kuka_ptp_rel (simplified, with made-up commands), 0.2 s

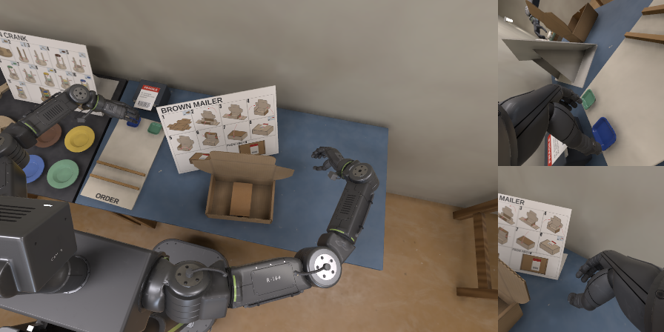R joints 50 66 -49 56 123 -64 -33, 547 -461 191, -7 50 -86, 97 25 7, 28, tips 13 19 104, 18 60 105, 4 60 105, -10 60 103, -23 62 92. L joints 64 50 -79 63 119 -57 -100, 586 297 90, 27 0 -96, -1 100 0, 72, tips 13 3 104, 18 -81 105, 3 -82 105, -10 -82 102, -23 -81 89. Torso joints 783. Base. Camera 133 -323 1098, 35 8 -93, 25 -97 1

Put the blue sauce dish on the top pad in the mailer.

R: PTP_REL {A1 0.07, A2 -0.09, A3 -0.02, A4 -0.14, A5 -0.04, A6 -0.06, A7 -0.03}
L: PTP_REL {A1 -2.93, A2 -6.55, A3 1.89, A4 -12.76, A5 1.95, A6 -2.03, A7 -8.57}
L: GRIP(72.6)
